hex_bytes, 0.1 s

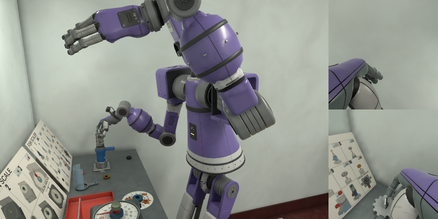R -368 456 1271, -42 86 -28, -57 -1 82, 24, tips 17 20 106, 17 73 108, 6 45 63, -10 43 56. L -166 -28 577, -69 40 60, 64 -3 76, 96, tips 15 12 123, 21 -106 124, 4 -106 125, -13 -107 122. Base. Camera 648, 0 24 97, 100 1 0

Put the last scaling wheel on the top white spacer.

800800800800800800E7D8007EF80380281180A800800800800800800800800800800800800000800800800800800800800800800800800800800800800
